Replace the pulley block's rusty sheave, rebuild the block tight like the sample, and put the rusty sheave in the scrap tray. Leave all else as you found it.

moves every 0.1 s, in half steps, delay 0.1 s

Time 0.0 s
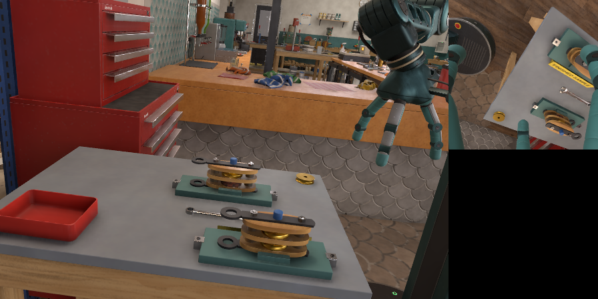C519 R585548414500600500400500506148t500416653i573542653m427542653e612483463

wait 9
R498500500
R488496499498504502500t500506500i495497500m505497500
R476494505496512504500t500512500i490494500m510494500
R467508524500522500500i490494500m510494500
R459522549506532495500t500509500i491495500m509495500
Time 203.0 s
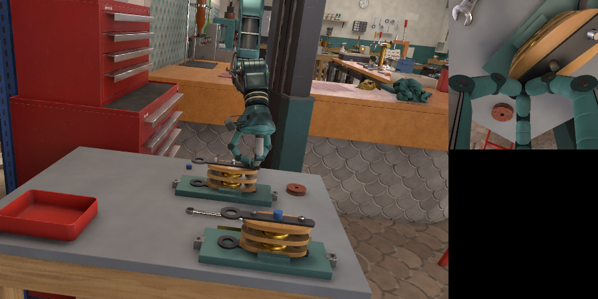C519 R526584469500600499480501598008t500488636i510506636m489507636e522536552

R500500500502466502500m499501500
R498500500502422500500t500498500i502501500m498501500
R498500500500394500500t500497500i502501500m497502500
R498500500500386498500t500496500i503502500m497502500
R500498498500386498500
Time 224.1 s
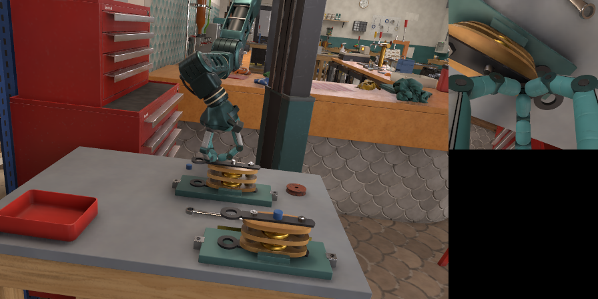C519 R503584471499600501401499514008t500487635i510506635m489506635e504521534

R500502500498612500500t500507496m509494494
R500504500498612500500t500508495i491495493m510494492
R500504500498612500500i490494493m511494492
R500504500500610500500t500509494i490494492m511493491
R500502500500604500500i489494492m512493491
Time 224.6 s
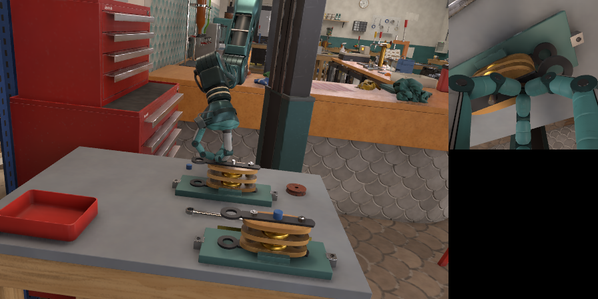C519 R503584471500600500460500592008t500488636i510506635m489506636e511534549

R500502498498566500500i490494493m511493492
R500502498498524502500t500508495i491495493m510494492
R500502498500504502500
Rt500507495i492495494m509495493
Rt500506496i493496495m508495494
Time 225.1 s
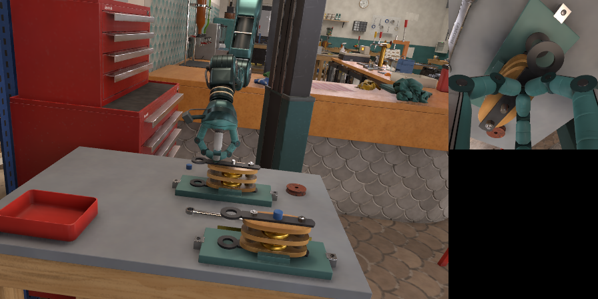C519 R503584471500600500498500600008t500488636i510506635m489506636e514536553

Rt500505497i495497496m506496495
Rt500502499i498499499m502499499
R500500498500492500500t500499500i501500500m499500500
R500500500500454500500t500498500i501501500m499501500
R500502500502412500500t500497500i502501500m498501500
R498502500502390500500t500497500i503501500m497502500
R498500498500384500500t500497500i503502500
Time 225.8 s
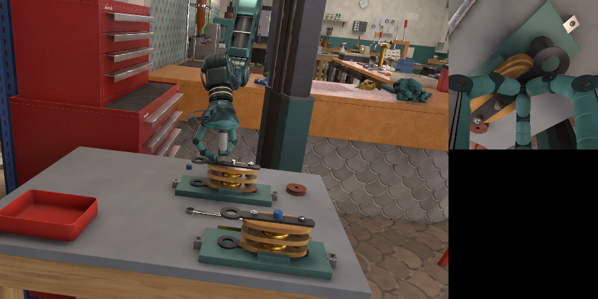C519 R503584471500600501467499594010t500486636i511507636m488507636e512535551

R500498498498384498500
R500498498500386498500t500498500m499501500
R500500498500386500500
R500500498500386500500i501501501
R500500500500390500500
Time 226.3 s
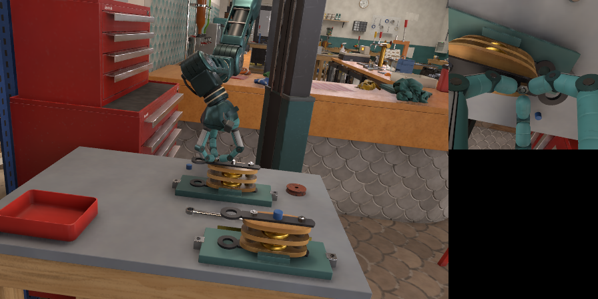C519 R503584471499600500400499507017t500483636i514508636m485508636e504520534

R500498498500398500500m499500501
R502498500502430498500
R502498502502470498500
R500500502500494500500t500500501
hold
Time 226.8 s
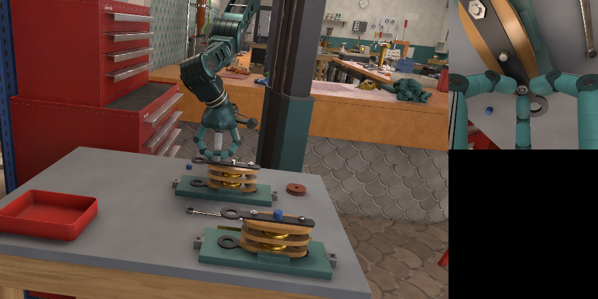C519 R503584471501600500414501448018t500482636i515509637m485509637e503507523

hold
R500502500500500500500t500502500i498499500m502499500
R500504500t500505500i496497500m505497500
R500502500500506500500t500505500
R500500500500520500500t500506497i492496495m508496495
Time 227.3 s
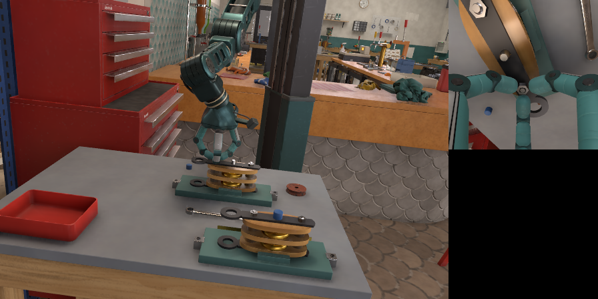C519 R503584471500600500415500448015t500484637i514508637m486508637e503507523

R498500500500556500500t500512491i485491487m515491487
R498502500500590502500i485492487m515491486
R500502500500608500500t500509493i490494492m512493490
R500502500500612500500i489494492
R500502500498612500500i489494491m513493489
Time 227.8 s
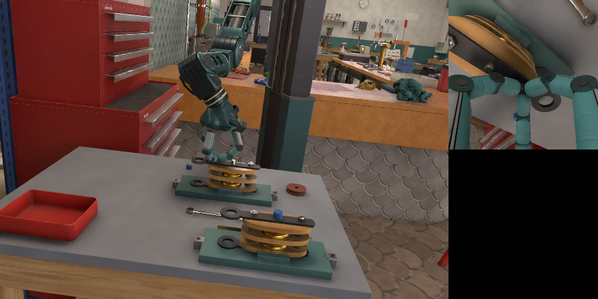C519 R503584471500600500401500514008t500487636i510506635m489506636e505524538

R500502500498612500500i490494492m512493490
R500502500498612500500t500508494i490494493
R500502500500612500500i491495493m511493491
R500502500500612500500m511494491
R502502500498602500500t500507495i492495494
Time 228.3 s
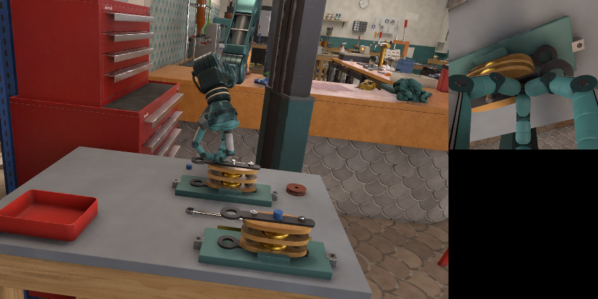C519 R503584471500600501451499587008t500487636i510506635m489506636e511534550

R502500498498566500500m510494492
hold
hold
hold
R500500498t500503497i496498497m505497496
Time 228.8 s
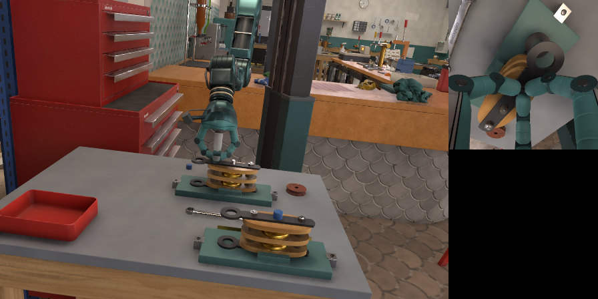C519 R503584471500600500498500600008t500487636i510506635m489506636e514536553

R500498498500492500500t500499500i499500500m501500500
R500500498502454500500i501500500m499500500
R500500498502410500500t500498500i502501500m498501500
R500500498500388500500t500497500i502501500m497502500
R500500500500386498500t500496500i503502500m497502500
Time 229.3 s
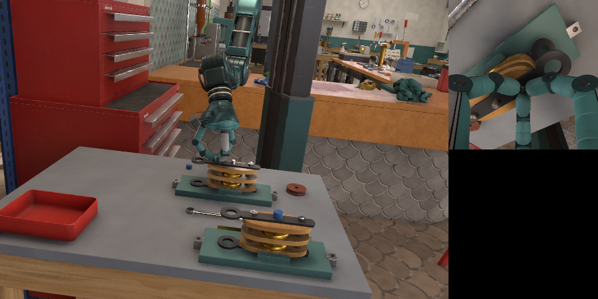C519 R503584471500600500457499590010t500486636i511507635m488507636e512535551

R498500500500386498500m497502500
R498500498500386500500
R500500498500384500500t500499501i502501501
R500498498500386500500
R500498498500390500500
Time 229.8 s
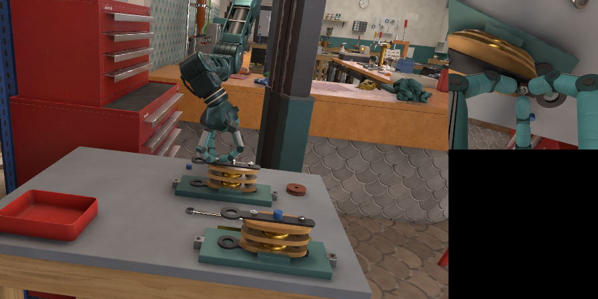C519 R503584471499600500400499507018t500482636i514508636m485509636e505524537

R500500500500398500500
R502498502502430498500
R502498502502470498500
hold
hold
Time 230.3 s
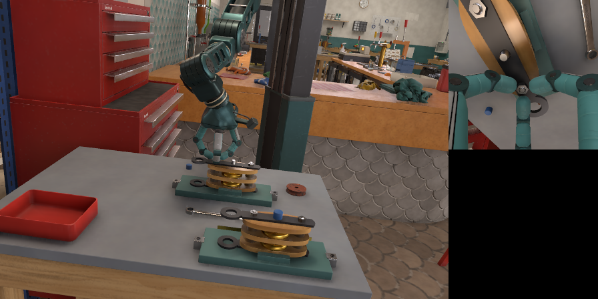C519 R503584471501600500414501448019t500482637i515509636m485509636e503507523

R500502500500494502500t500502500i499499500m501499500
R500504500500492500500t500506500i496498500m504498500
R500502500500500500500
R500500500500518500500i496498500m504498500
R500500500500552500500t500504496i494497495m506497495
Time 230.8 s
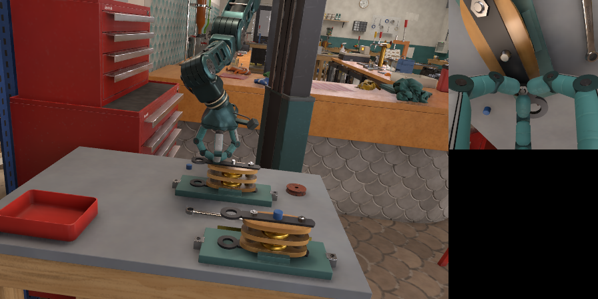C519 R503584471500600500415500447011t500487637i512507636m488507636e503506522

R498500500500584500500t500509492i488493489m512493489
R498502500500604500500t500510491i487493488m514492488
R498502500500610500500t500510492m514492488
R500500500498612500500t500512491i485491487m516491487
R500500500498614500500
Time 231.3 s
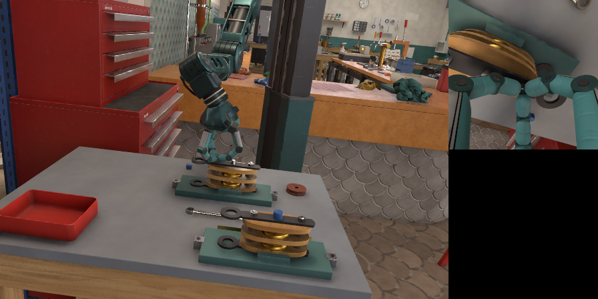C519 R503584471500600501404500527008t500488635i510506635m489506635e505523536

R500500500500614500500
R500502500500614500500t500511492i486492488
R500502500500614500500t500510492m514492488
R500502500498610500500t500510493i487492489
R500500498498574500500t500509493i488493489m513492489
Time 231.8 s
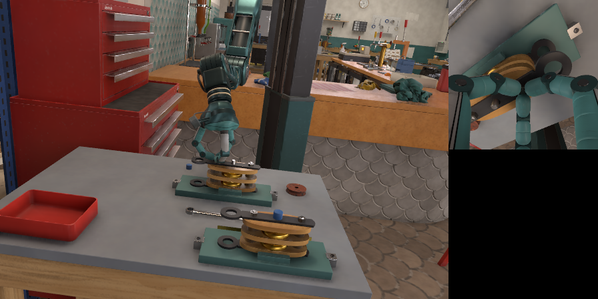C519 R503584471500600501475500597008t500488635i510506635m489506635e512535551

R500500498500532500500
Ri488493490
hold
Rt500508495i490494492m511494492
Rt500503498i496497497m505497497
R500498498500496500500t500499500i501500500m499500500
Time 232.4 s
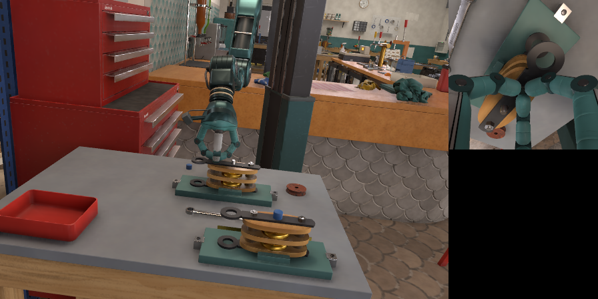C519 R503584471500600500499500600008t500488635i510506635m489506635e514536553

R500498498500462500500
R500500500502418500500t500497500i502501500m498501500
R500502500502392500500t500497500i502501500m498501500
R500500500500386500500t500497500i503502500m498501500
R498498500500384498500t500498500m498501500
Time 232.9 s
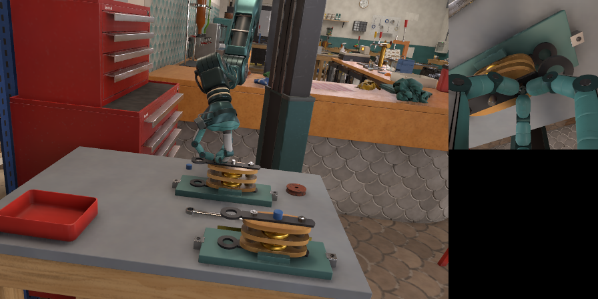C519 R503584471499600500443499582012t500485635i512507635m487507635e511534550

R498500498500384498500t500498501i503501501m498501501
R500500498500386500500
R500500498500386500500
R500498498500390500500
R502500500500394500500
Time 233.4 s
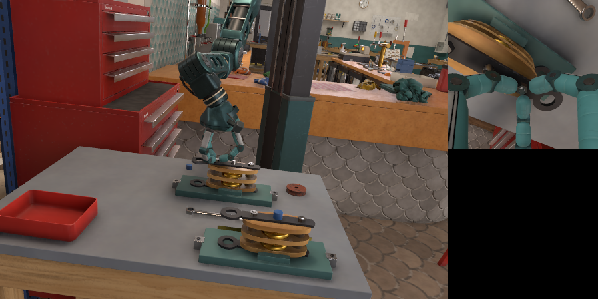C519 R502584471500600500400500491017t500483636i515509636m485509636e504521534

R502498502502422500500
R502498502502462498500
hold
hold
Rt500501500
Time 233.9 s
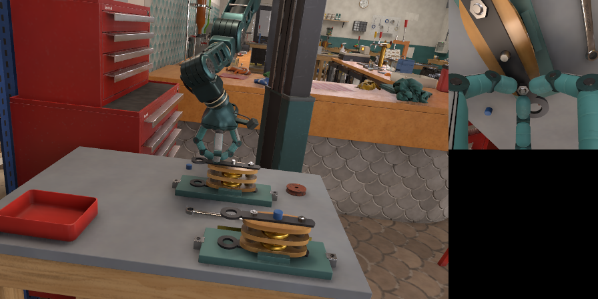C519 R503584471501600500415501448018t500483636i515509636m485509636e503507523

Rt500505500i496498500m504498500
R500502500
R500502500500506502500m504498500
R500502500500520502500t500502499i497498498m503498498
R500502500500554500500t500502498i497498497m503498497
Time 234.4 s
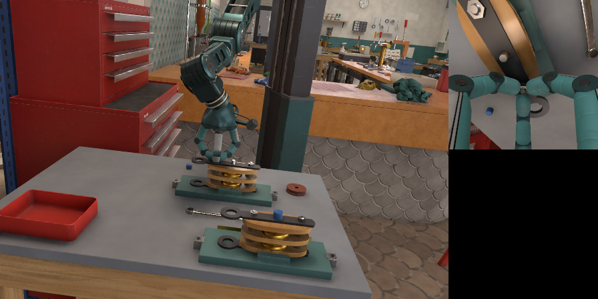C519 R503584471500600500413500451010t500487636i511507636m488507636e504508523

R498502500498586500500t500503498i496498498m504498497
R498502500498604500500i497498499
R498500500500610500500
R500502500500612498500
R500502500498612498500
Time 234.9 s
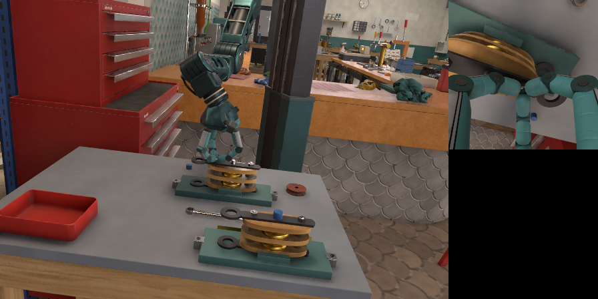C519 R503584471500600501409499541008t500487636i510506635m489506636e506527541

R500502500498612500500
R500502500500612502500t500504498i496498497m505497497
R500502500500612500500
R500502500498606500500t500505497i495497496m506496496
R500502500498570500500i494497496m507496495
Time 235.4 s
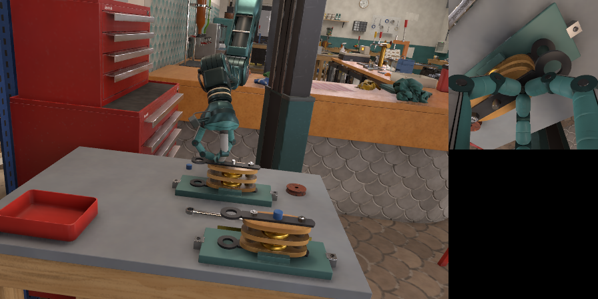C519 R503584471500600500486500599008t500488636i510506635m489507636e513536552

R500502498500528500500t500505497m508495495
Rt500506496i493496495m508495494
Ri492496494m509494493
Ri493496495m508495494
Rt500502499i497499498m503498498
R500500500500494500500t500499500i501500500m499500500
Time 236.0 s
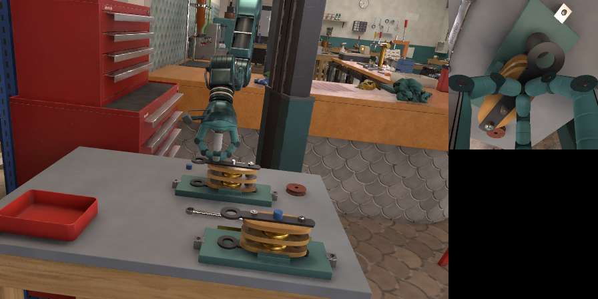C519 R503584471500600500498500600008t500488636i510506635m489506636e514536553

R500500500500458500500t500498500i501501500
R500502500502414500500t500497500i502501500m498501500
R500500500500390500500t500497500i503502500m497502500
R500500500500386500500t500497500m497502500
R498500498500386500500i503502500
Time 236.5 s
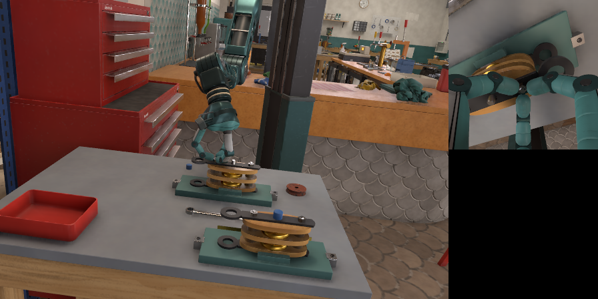C519 R503584471500600500440500580013t500485636i513507635m487508636e511534550

R498498496500386498500i502501501
R500498498500386498500t500499501
R500500498500386500500m499500501
R500500500500390500500
R500500500500396500500
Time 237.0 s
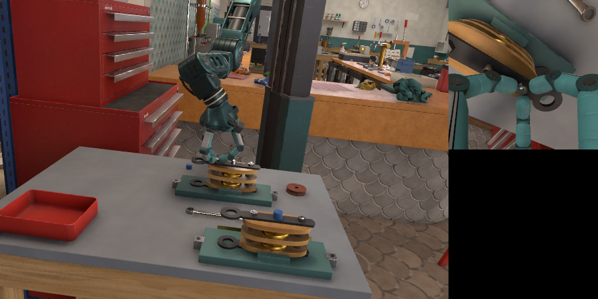C519 R502585471499600500401499489018t500483636i515509636m485509636e504521534

R502498500500426498500
R502498500500466498500
R500500502502492500500
hold
hold
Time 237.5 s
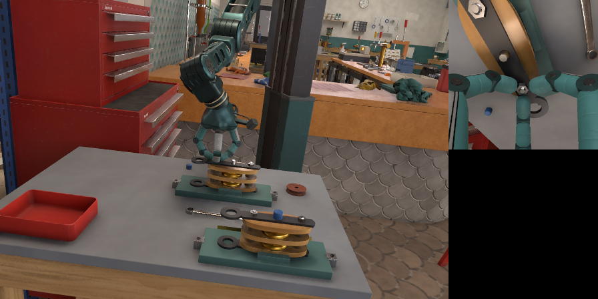C519 R503584471500600500414501448018t500483637i515509636m485509637e503507523

Rt500501500m501500500
R500502500500498500500t500505500i496498500m505497500
hold
R500502500498506500500t500502500i498499500m502499500
R500502500498520500500t500505496i493496495m507496494
R500502500500554500500t500510493i488493490m513493489
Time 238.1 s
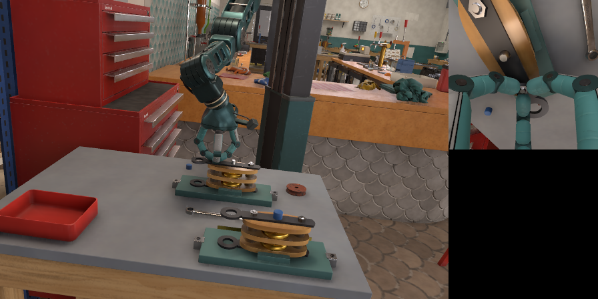C519 R503585471500600500414500449010t500486637i512507636m488507637e503507523

R498500500500586500500t500512491i485491487m516491486
R498500500500604500500t500510493i487493490m514492489
R500502500500612500500t500511492i486492489m515491488
R500502500500612500500i487492489m514492488
R500502500498612500500t500510493i488493490m513492489
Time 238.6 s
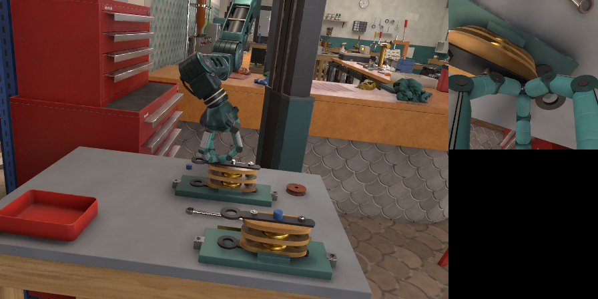C519 R503585471500600501402499522008t500487636i510506635m489506636e505524538

R500502500500612500500t500509493i489493491m512493490
R500502500500612500500t500508494
R500502500500612500500i490494492m511493491
R500502500498606500500
R500500498498570500500
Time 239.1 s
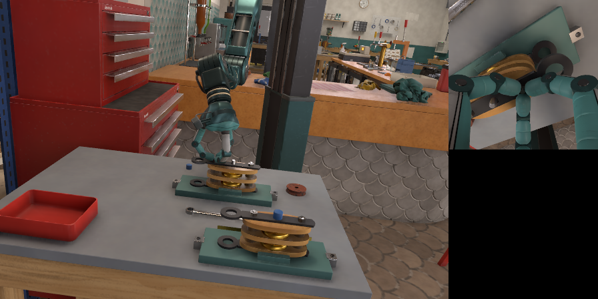C519 R503585471500600501468499595008t500487636i510506635m489506636e512535551

Rm510494492
Rt500506495i492495493m509495493
Rt500507495i491495493
Rt500506496i492496494m508495494
Rt500502499i497498498m503498498
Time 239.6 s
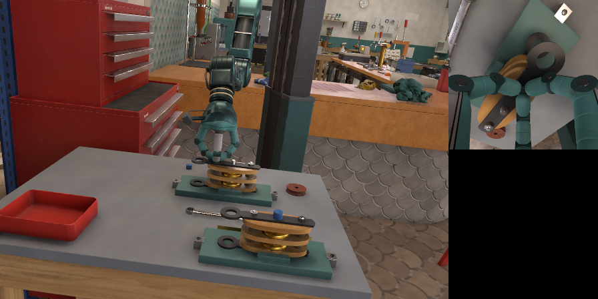C519 R503585471500600500498500600008t500488636i510506635m489506636e514536553

R500498498500494500500t500499500i501500500m499500500
R500498498502458500500t500498500
R500500500502414500500t500497500i502501500m498501500
R500502500500390500500t500497500i503501500m497502500
R500500500500386500500t500497500m497502500
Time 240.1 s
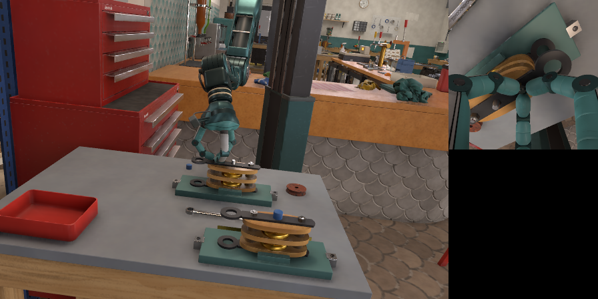C519 R503584471500600500459500591011t500485636i512507635m488507636e512535551

R500498498500386498500i502501500
R498498498500384498500i502501501
R500500498500384500500t500499501
R500500498500386500500m499500501
R500500500500392500500i501501501
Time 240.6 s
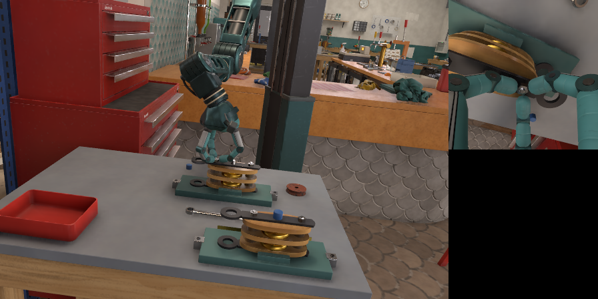C519 R502585471499600500400499509017t500483636i514508636m485509636e505524538

R500500500502398500500
R502498500502426500500
R502498502500464498500
hold
R500500502500500500500
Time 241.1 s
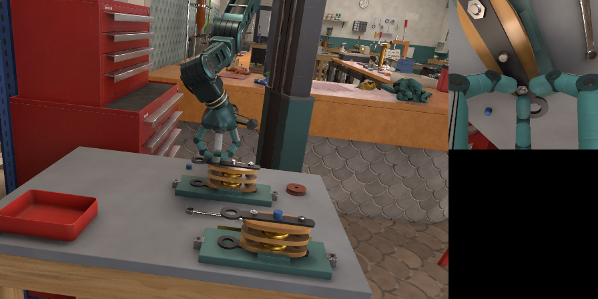C519 R503585471500600500415500448018t500483636i515509637m485509637e503508523

Rt500501500i499500500m501500500
Rt500505500i496497500m505497500
R500502500500498500500
R500504500500502500500t500503498i496498497m504498497
R500502500500512500500t500510493i487492489m513492489
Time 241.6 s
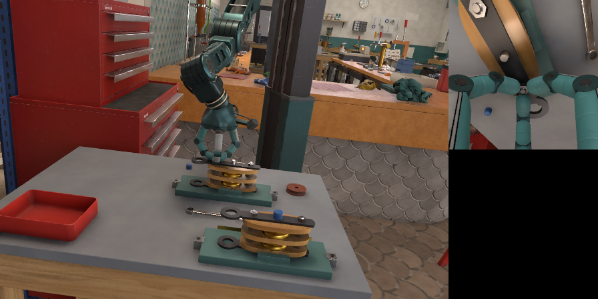C519 R503585471500600500415500448010t500487637i512507637m488507637e504507523

R498500500500540500500t500510492i486492488m514492488
R498500500500574500500t500509494i489494492m512493491
R498502500500600500500t500509494i488493491
R500502500500610500500t500510494m513492490
R500502500500612500500t500510493i487493490m514492489
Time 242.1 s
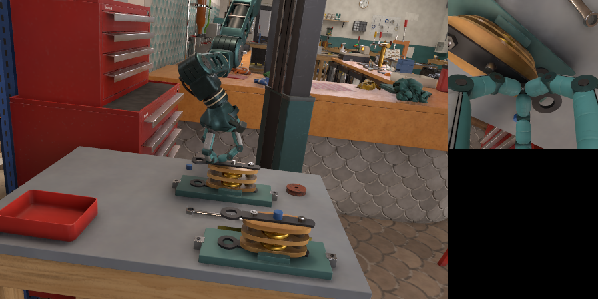C519 R503585471500600500401500513008t500487635i510506635m489506636e505523536

R500502500500612500500t500511492i487492489m514492488
R500502500500612500500i486492489m515491488
R500502500498612500500t500510493i487493490m513492489
R500502500498612502500t500509494i488493491
R500502500500612502500i489494491m512493490
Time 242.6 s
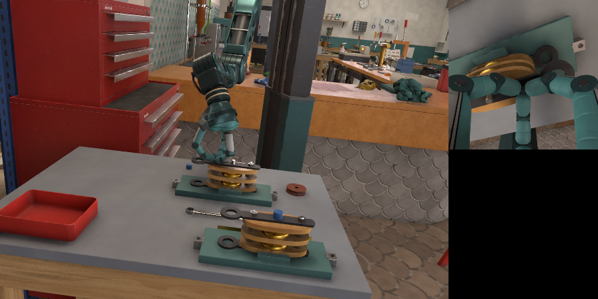C519 R503585471500600500451500587008t500487636i510506635m489506636e510533548

R500502498498586500500t500508494i490494492m511493491
R500502498498544500500
Rt500508495i490494493m510494492
hold
Rt500507495
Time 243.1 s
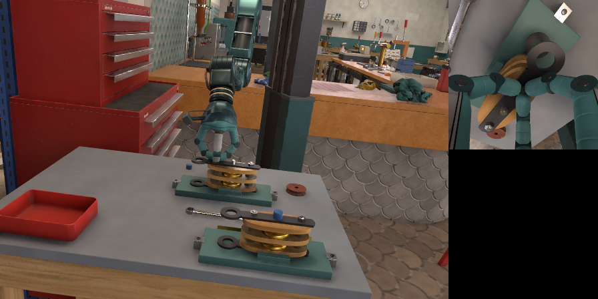C519 R503585471500600500499500600008t500488636i510506635m489506636e514536553

R500500498t500504497i495497496m505497496
Rt500500499i499500500m501500500
R500498498500474500500t500499500i501500500m499500500
R500500500500430500500t500498500i502501500m498501500
R498500500500398500500t500497501i502501500m497502500
R498500498500386500500t500496500i503502500m497502500
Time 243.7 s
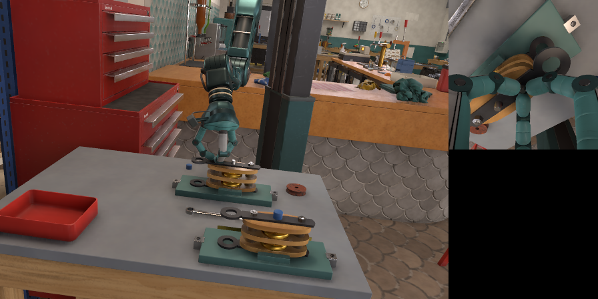C519 R503585471500600500467500594010t500486635i511507635m488507636e513536552

R498500498500384500500
R500500498500386500500t500498500m498501500
R500498498500386500500
R500498498500386498500i501501501
R500498498500388498500t500500501
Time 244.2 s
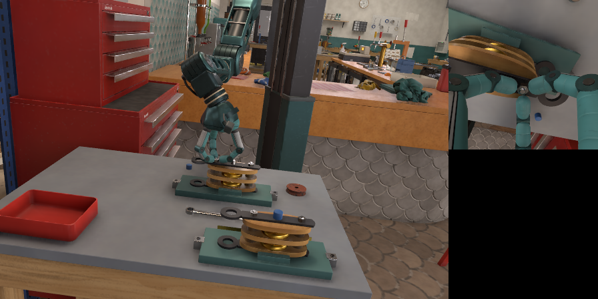C519 R503585471499600500402499518017t500483636i514508636m485509636e506526539

R500500500502396500500
R502500500500412500500
R502500502500448500500
hold
hold
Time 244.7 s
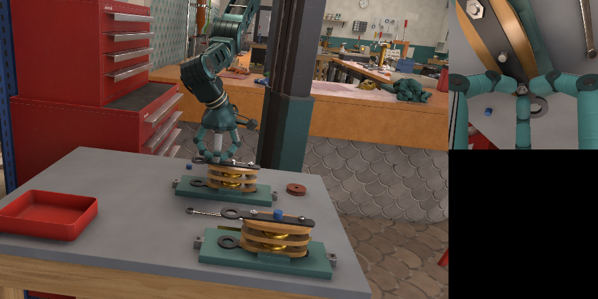C519 R503585471500600500415500448018t500483637i515509636m485509636e504508523

hold
R500500500500500500500t500504500i497498500m503498500
R500502500t500505500i496498500
R500502500500506500500i496498500m504498501
R500502500500520500500t500502498i497498498m503499498
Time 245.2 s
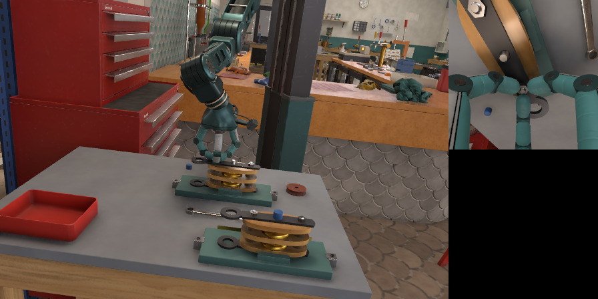C519 R503585471500600500414500449011t500486637i512507636m488507636e504508523

R500502500500554500500t500507494i490494492m510494492
R498500500500586500500t500510492i487492488m513492488
R498500500500604500500i488493491m512493490
R498500500500610500500i488493490m513493489
R500500500498612500500t500510493m513492489
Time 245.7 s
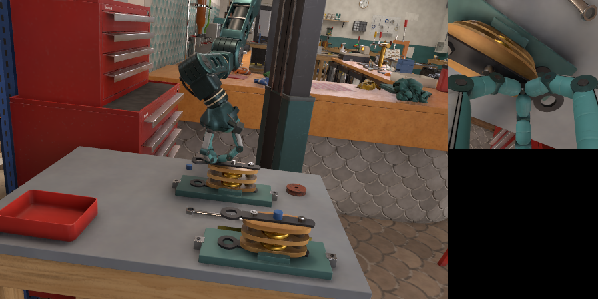C519 R503585471499600501401499511008t500487635i510506635m489506635e504521534

R500502500498612500500i487492489
R500502500500610500500t500511492i486492488m514492488
R500502500500612500500
R500502500500612500500
R500500500498606500500t500510493i487493489
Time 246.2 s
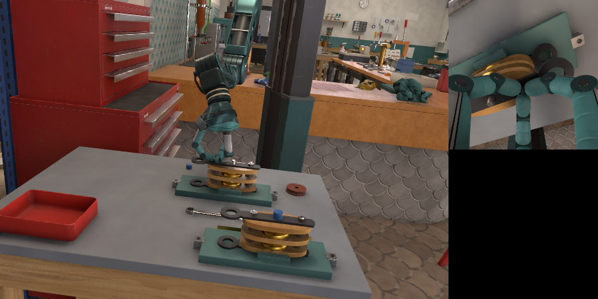C519 R503585471500600501458499591008t500488635i510506635m489507635e510534549

R500500498498570500500
hold
R500500498500504500500i488493490m513492489
hold
Rt500508495i490494492m511494492
